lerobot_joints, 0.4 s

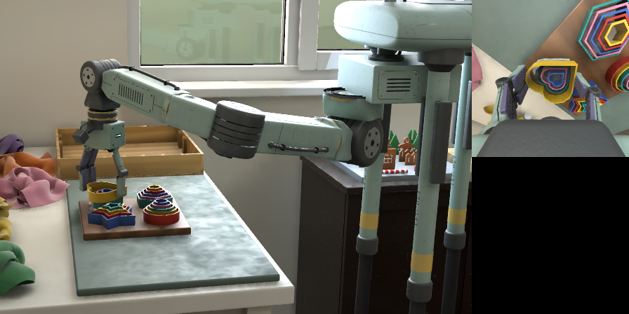R joints -36 100 80 90 -100 -100 79, 761 -95 75, 0 0 -100, -71 70 0, 81. Torso joints 618. Base. Camera 872 1527 547, -24 -94 -24, -97 24 2
{"j1.pos": -35.7, "j2.pos": 99.8, "j3.pos": 80.2, "j4.pos": 89.8, "j5.pos": -100.0, "j6.pos": -99.8, "j7.pos": 79.0, "grip.pos": 67, "t1.pos": 618.4, "forward.pos": 0.0, "left.pos": 0.0, "turn_left.pos": 0.0}

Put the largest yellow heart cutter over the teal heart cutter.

{"j1.pos": -36.1, "j2.pos": 98.7, "j3.pos": 82.2, "j4.pos": 90.9, "j5.pos": -99.0, "j6.pos": -97.7, "j7.pos": 78.8, "grip.pos": 62, "t1.pos": 618.8, "forward.pos": 0.0, "left.pos": 0.0, "turn_left.pos": 0.0}
